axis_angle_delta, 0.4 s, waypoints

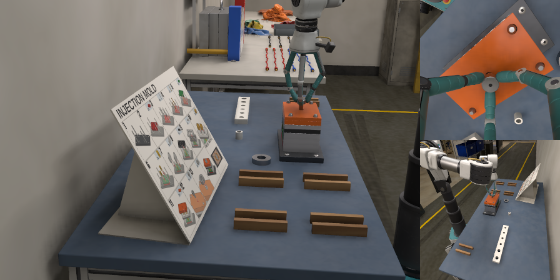R 426 -90 148, -7 -10 -99, 99 -8 -6, 19, tips 0 -15 199, 14 8 199, -14 8 199. Base. Camera 1152 1203 532, -31 -89 -33, -95 32 1

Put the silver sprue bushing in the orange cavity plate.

position: -0.1 -0.1 -0.6; rotation: 0.89 -0.46 0.00 2.5; gripper: 0.4; thumb: 0.0 1.0 -0.3; index: -1.3 -0.8 -0.5; middle: 1.3 -0.8 -0.5
base: 0.0 0.0 0.0
